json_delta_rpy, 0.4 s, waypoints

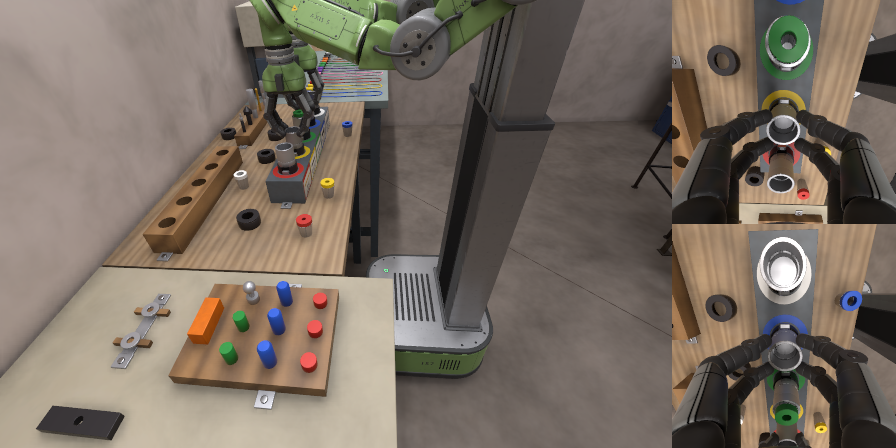R 393 -93 982, 1 0 -100, -100 1 -1, 26, tips 19 -20 146, 18 21 146, -18 21 146, -18 -20 146. L 393 83 986, 0 0 -100, -100 -1 0, 26, tips 19 21 146, 18 -21 146, -18 -20 146, -18 21 146. Base. Camera 191 821 1304, 12 -76 -64, -99 -10 -7

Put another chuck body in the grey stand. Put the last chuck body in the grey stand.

{"right": {"position": {"x": 32.1, "y": 35.7, "z": 25.4}, "rotation": {"roll": 0.0, "pitch": 0.2, "yaw": 9.7}, "grip": 0.33, "thumb": {"thumb_x": 0.0, "thumb_y": -8.7, "thumb_z": 1.1}, "index": {"index_x": 0.0, "index_y": 8.8, "index_z": 0.2}, "middle": {"middle_x": 0.0, "middle_y": 8.4, "middle_z": 1.0}, "ring": {"ring_x": 0.0, "ring_y": -8.7, "ring_z": 1.1}}, "left": {"position": {"x": -41.1, "y": 29.9, "z": 13.2}, "rotation": {"roll": 0.0, "pitch": 0.0, "yaw": 23.4}, "grip": 0.32, "thumb": {"thumb_x": -1.0, "thumb_y": 7.8, "thumb_z": 0.0}, "index": {"index_x": 0.0, "index_y": -8.9, "index_z": 0.0}, "middle": {"middle_x": 0.0, "middle_y": -9.0, "middle_z": 0.1}, "ring": {"ring_x": 0.0, "ring_y": 7.9, "ring_z": 0.1}}, "base": {"forward": 0.1, "left": 0.0, "turn_left": 0.0}}
